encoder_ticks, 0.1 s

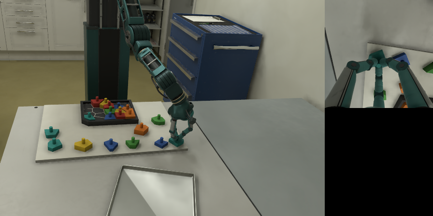R joints -9 32 43 39 -56 110, 564 138 50, 0 0 -100, -46 -89 0, 7, tips 0 -12 151, 10 6 152, -11 6 151. Torso joints 735. Base. Camera 1451 -353 691, -81 37 -46, 37 92 10
1942,2417,2538,2489,1414,3300,7,0,-12,151,10,6,152,-11,6,151,735,0,0,2048

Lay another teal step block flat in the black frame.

1942,2401,2588,2475,1389,3327,0,0,0,145,-7,-4,141,5,-3,141,735,0,0,2048
